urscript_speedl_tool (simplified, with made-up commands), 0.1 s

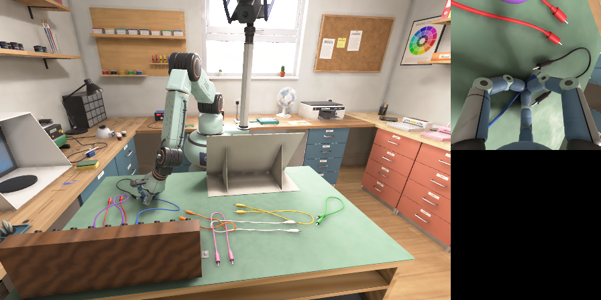R -333 513 717, -53 83 16, -14 -28 95, 6, tips 0 -11 132, 10 6 130, -9 6 132. Base. Camera 1339, 0 38 93, 100 -1 0

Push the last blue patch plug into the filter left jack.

speedl(in_tool([0.043, 0.024, -0.075, 0.07, 0.01, 0.25]), a=5)
rq_move(255)
set_thumb([0.000, 0.000, 0.000])
set_index([0.000, 0.000, 0.000])
set_middle([0.000, 0.000, 0.000])
set_base([0.000, 0.000, 0.00])
